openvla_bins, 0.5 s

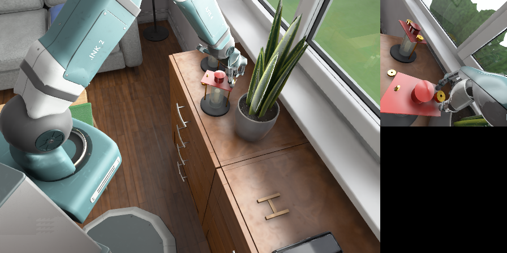R 154 -170 936, -3 61 80, 75 -51 42, 7, tips 0 30 124, 31 62 126, 6 44 70. Base. Camera 810, 3 -59 -80

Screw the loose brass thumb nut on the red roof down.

128 128 128 128 128 128 0 136 133 128 123 122 126 128 128 128 128 128 128
